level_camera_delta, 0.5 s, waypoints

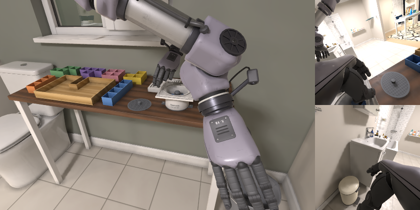R 170 293 223, 43 90 -5, -11 0 -99, 96, tips 15 -12 123, 26 105 124, 5 106 125, -16 106 122, -40 102 103. L -5 313 719, -31 95 -2, 37 13 92, 31, tips 15 -24 124, 23 -70 125, 5 -70 125, -11 -40 66, -27 -37 59. Base. Camera 427, -2 51 86, 100 3 0

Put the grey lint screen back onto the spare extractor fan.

R500500500t500500500 L439527503484392527500t500500500i500500500r500499499l500499500 B500500500
